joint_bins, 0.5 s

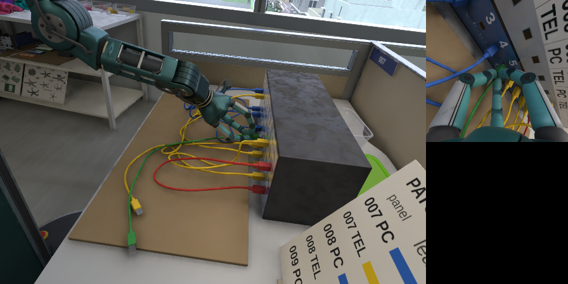R joints 37 6 69 42 -50 28, 497 -261 51, 60 -55 -58, -37 -84 40, 6, tips 0 -10 152, 10 6 151, -10 6 153. Torso joints 762. Base. Camera 35 -687 442, 52 64 -57, 81 -59 7

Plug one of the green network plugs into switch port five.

127 132 125 127 128 129 0 128 128 128 128 128 128 128 128 128 128 128 128 128
